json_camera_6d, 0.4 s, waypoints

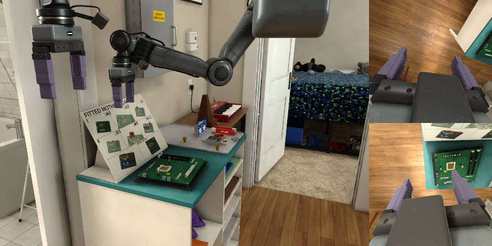R -213 -76 1048, 0 96 28, 26 -27 93, 83. L -247 -72 609, 0 96 28, 24 -28 93, 94. Base. Camera 1321, 0 -96 -28
{"right": {"position": [-0.213, -0.076, 1.048], "rotation": [-0.966, -0.071, 0.250, 0.260, -0.274, 0.926], "gripper": 0.083}, "left": {"position": [-0.247, -0.072, 0.609], "rotation": [-0.970, -0.065, 0.232, 0.241, -0.276, 0.931], "gripper": 0.094}, "base": [0.000, 0.000, 0.000]}

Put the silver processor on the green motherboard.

{"right": {"position": [-0.138, 0.000, 1.148], "rotation": [-0.930, -0.075, 0.360, 0.367, -0.262, 0.893], "gripper": 0.052}, "left": {"position": [-0.246, -0.072, 0.609], "rotation": [-0.971, -0.064, 0.232, 0.241, -0.276, 0.931], "gripper": 0.094}, "base": [0.000, 0.000, 0.000]}
